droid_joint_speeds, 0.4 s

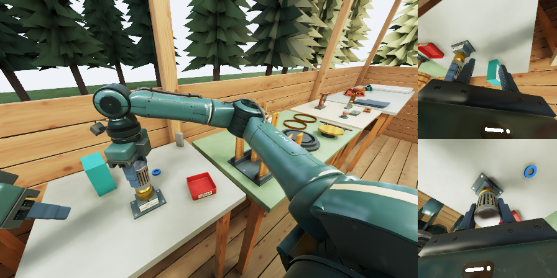R joints 96 23 -80 92 96 -102 -162, 457 -62 918, 0 0 -100, 80 -60 0, 45. L joints 117 49 -94 128 93 -72 48, 403 103 961, 40 -27 -88, 57 82 0, 53. Torso joints 251. Base. Camera 104 -52 1205, 71 -50 -50, -57 -82 0

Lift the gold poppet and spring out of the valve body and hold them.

[0.01, -0.01, 0.01, -0.01, 0.01, -0.02, 0.00, 0.67, 0.00, 0.00, 0.00, 0.00, 0.00, 0.00, 0.00, 0.52, 0.000, 0.000, 0.000, 0.000]
